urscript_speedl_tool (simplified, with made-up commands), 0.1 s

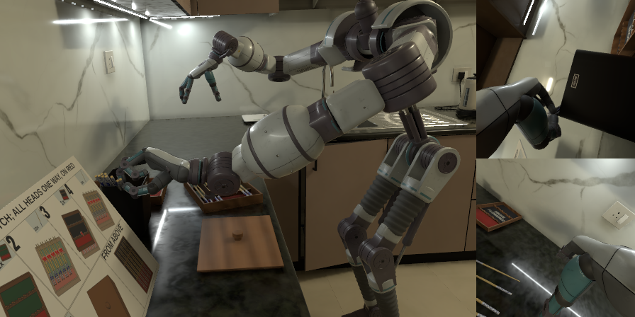R -164 218 1690, 0 100 0, -98 0 -18, 119, tips 21 -14 152, 30 130 154, 6 130 154. L -295 318 904, -83 35 -43, 54 66 -51, 0, tips 24 -50 133, 27 -72 135, 9 -54 84. Base. Camera 1284, -1 28 96, 100 4 0

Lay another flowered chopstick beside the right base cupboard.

right: speedl(in_tool([0.000, 0.000, 0.000, 0.00, 0.00, 0.00]), a=5)
right: rq_move(0)
right: set_thumb([0.000, 0.000, 0.000])
right: set_index([0.000, 0.000, 0.000])
right: set_middle([0.000, 0.000, 0.000])
left: speedl(in_tool([-0.056, 0.001, -0.002, 0.00, 0.00, 0.00]), a=5)
left: rq_move(254)
left: set_thumb([0.000, 0.000, 0.000])
left: set_index([0.000, 0.000, 0.000])
left: set_middle([0.000, 0.000, 0.000])
set_base([0.000, 0.000, 0.00])
